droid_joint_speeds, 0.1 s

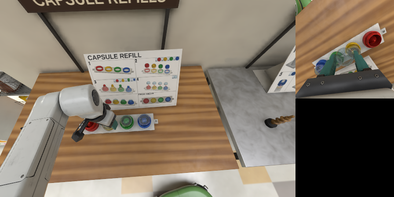R joints -89 77 104 90 -77 -77 29, 685 307 109, -1 -1 -100, 54 84 -1, 55. Torso joints 546. Base. Head -15 62. Camera 504 179 608, 45 -12 -88, -26 -97 0

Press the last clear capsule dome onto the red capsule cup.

[0.25, -0.07, -0.18, -0.95, -0.10, 0.01, 0.33, 0.53, 0.003, 0.000, 0.000, 0.00, 0.00, 0.00]
